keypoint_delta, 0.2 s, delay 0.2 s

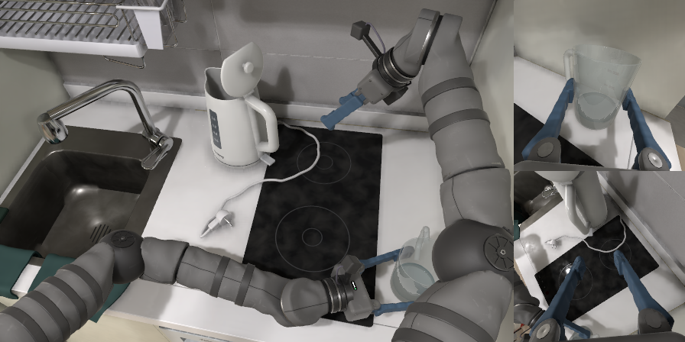R 119 606 606, -47 84 27, 61 9 79, 58. L 249 786 318, 97 13 22, 22 1 -97, 89. Camera 849, -7 79 61, 100 9 0

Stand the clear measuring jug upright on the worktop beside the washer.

R500500500 L500512500497501511502501490
